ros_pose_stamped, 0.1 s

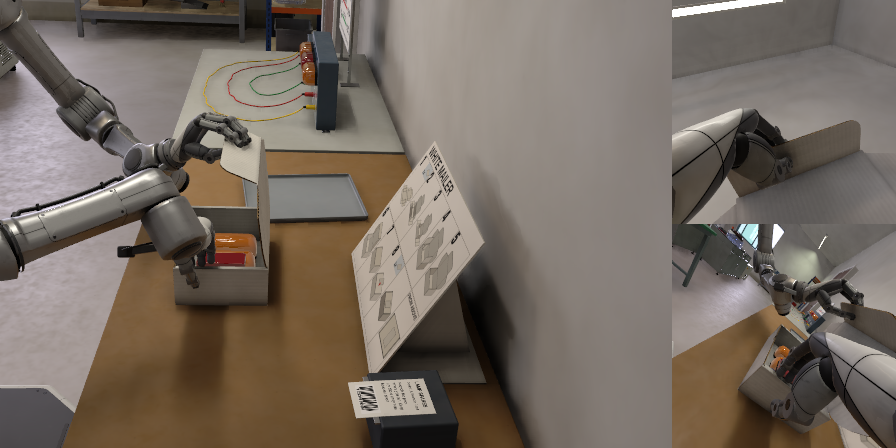R 557 -200 89, 11 28 -95, 0 96 28, 34, tips 14 25 134, 25 75 136, 7 75 135, -11 76 131. L 626 -22 253, 90 -42 -13, -14 0 -99, 0, tips 19 -50 130, 25 -64 135, 6 -63 134, -11 -62 132. Base. Camera 694 -1351 779, 9 89 -46, 100 -7 5
right_pose: {position: {x: 0.5569, y: -0.1997, z: 0.0889}, orientation: {x: 0.009, y: 0.988, z: 0.143, w: 0.054}}
right_gripper: {position: 0.0338}
right_thumb: {thumb_x: 0.0144, thumb_y: 0.0253, thumb_z: 0.1339}
right_index: {index_x: 0.0253, index_y: 0.0752, index_z: 0.1356}
right_middle: {middle_x: 0.0066, middle_y: 0.0754, middle_z: 0.1353}
right_ring: {ring_x: -0.0111, ring_y: 0.0760, ring_z: 0.1313}
left_pose: {position: {x: 0.6265, y: -0.0225, z: 0.2533}, orientation: {x: -0.423, y: 0.621, z: -0.569, w: 0.336}}
left_gripper: {position: 0.0000}
left_thumb: {thumb_x: 0.0189, thumb_y: -0.0502, thumb_z: 0.1296}
left_index: {index_x: 0.0247, index_y: -0.0640, index_z: 0.1348}
left_middle: {middle_x: 0.0064, middle_y: -0.0626, middle_z: 0.1343}
left_ring: {ring_x: -0.0114, ring_y: -0.0616, ring_z: 0.1323}
base: {forward: 0.0000, left: 0.0000, turn_left: 0.000}

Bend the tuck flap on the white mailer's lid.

right_pose: {position: {x: 0.5568, y: -0.2000, z: 0.0852}, orientation: {x: 0.008, y: 0.989, z: 0.140, w: 0.051}}
right_thumb: {thumb_x: 0.0138, thumb_y: 0.0246, thumb_z: 0.1344}
right_index: {index_x: 0.0249, index_y: 0.0750, index_z: 0.1353}
right_middle: {middle_x: 0.0072, middle_y: 0.0760, middle_z: 0.1359}
right_ring: {ring_x: -0.0111, ring_y: 0.0759, ring_z: 0.1314}
left_pose: {position: {x: 0.6268, y: -0.0228, z: 0.2279}, orientation: {x: -0.406, y: 0.616, z: -0.578, w: 0.349}}
left_thumb: {thumb_x: 0.0179, thumb_y: -0.0525, thumb_z: 0.1287}
left_index: {index_x: 0.0235, index_y: -0.0573, index_z: 0.1323}
left_middle: {middle_x: 0.0064, middle_y: -0.0580, middle_z: 0.1322}
left_ring: {ring_x: -0.0114, ring_y: -0.0582, ring_z: 0.1308}
base: {forward: -0.0002, left: 0.0000, turn_left: 0.000}
